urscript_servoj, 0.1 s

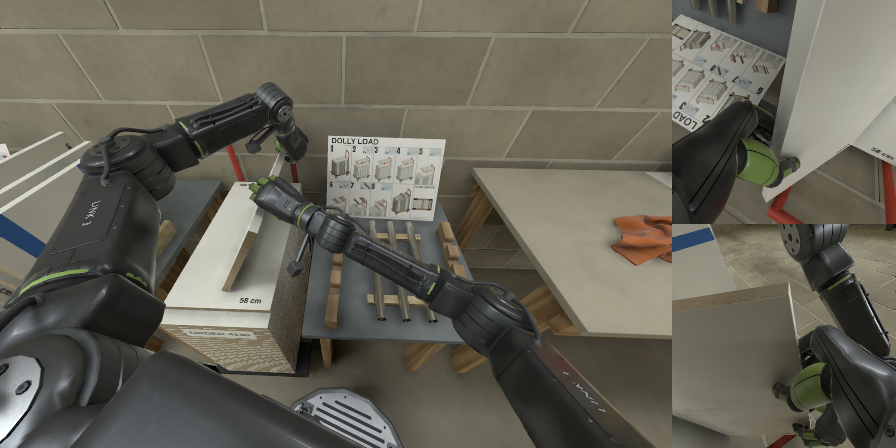R joints 60 -8 -78 79 10 -10 19, 436 347 271, 49 71 -50, -21 66 72, 14, tips 12 33 124, 20 60 125, 5 63 126, -12 67 123, -27 59 109. L joints 94 47 -88 70 69 -70 -76, 656 419 275, 49 70 -51, -20 67 72, 13, tips 19 -32 124, 23 -62 126, 5 -59 125, -12 -55 121, -28 -55 109. Torso joints 360. Base. Head 21 46. Camera 101 33 630, 65 24 -72, 35 -94 0
servoj([1.0543, -0.1483, -1.3618, 1.3821, 0.1668, -0.1760, 0.3309]) # right
rq_move(219) # right
set_thumb([0.012, 0.033, 0.124]) # right
set_index([0.020, 0.060, 0.125]) # right
set_middle([0.005, 0.063, 0.126]) # right
set_ring([-0.012, 0.067, 0.123]) # right
set_little([-0.027, 0.059, 0.109]) # right
servoj([1.6412, 0.8212, -1.5440, 1.2155, 1.2062, -1.2248, -1.3343]) # left
rq_move(219) # left
set_thumb([0.019, -0.032, 0.124]) # left
set_index([0.023, -0.062, 0.126]) # left
set_middle([0.005, -0.059, 0.125]) # left
set_ring([-0.012, -0.055, 0.121]) # left
set_little([-0.028, -0.055, 0.109]) # left
set_torso([0.360])
set_base([0.000, 0.000, 0.0000])
set_head([0.3606, 0.7987])

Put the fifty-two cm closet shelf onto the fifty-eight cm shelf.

servoj([0.9259, -0.1403, -1.3035, 1.3563, 0.0973, -0.0859, 0.2932]) # right
rq_move(255) # right
set_thumb([0.021, 0.065, 0.110]) # right
set_index([0.020, 0.045, 0.119]) # right
set_middle([0.004, 0.052, 0.122]) # right
set_ring([-0.012, 0.056, 0.119]) # right
servoj([1.6114, 0.7825, -1.5763, 1.2152, 1.1413, -1.2337, -1.2883]) # left
rq_move(255) # left
set_thumb([0.013, -0.064, 0.110]) # left
set_index([0.020, -0.039, 0.117]) # left
set_middle([0.005, -0.053, 0.123]) # left
set_ring([-0.012, -0.051, 0.119]) # left
set_little([-0.028, -0.056, 0.109]) # left
set_base([0.000, 0.000, 0.0007])
